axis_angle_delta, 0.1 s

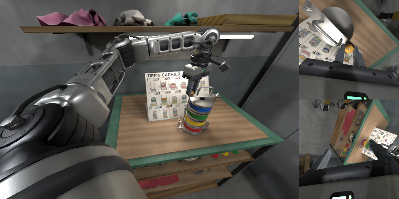R 222 -260 1267, 11 52 -85, -13 85 50, 110. L 499 234 1118, 0 0 -100, -99 17 0, 23. Base. Head 49 35. Camera 98 66 1352, 54 61 -58, 75 -66 0

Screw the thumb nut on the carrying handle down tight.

right position: 0.0 0.0 0.0
left position: 0.0 0.0 0.0; rotation: 0.00 0.00 1.00 2.5; gripper: 3.3
base: 0.0 0.0 0.0
head: -0.1 0.0
